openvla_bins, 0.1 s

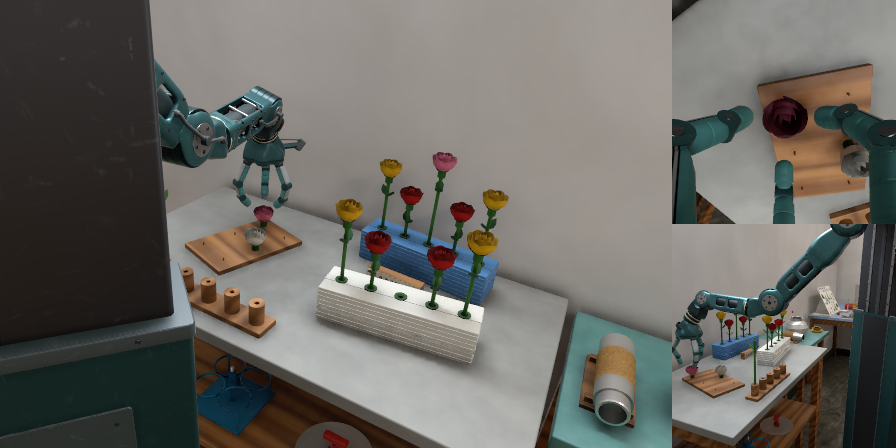R -169 -61 1173, -9 89 45, 4 46 -89, 61, tips 0 -39 152, 33 19 152, -33 19 152. Base. Camera 583, 8 -88 -46

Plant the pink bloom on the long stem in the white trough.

128 128 128 128 128 128 106 128 128 128 128 128 128 128 128 128 128 128 128
